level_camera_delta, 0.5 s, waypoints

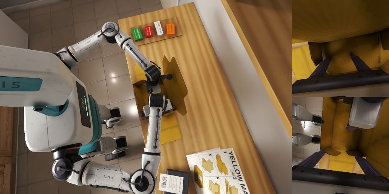R -2 905 201, 1 100 1, 96 -1 27, 128. L -19 977 365, 1 100 0, 23 0 -97, 84. Base. Camera 1852, -7 94 32, 100 8 0

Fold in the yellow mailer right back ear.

R524505507500500501460 L500508500499500500499 B500500500
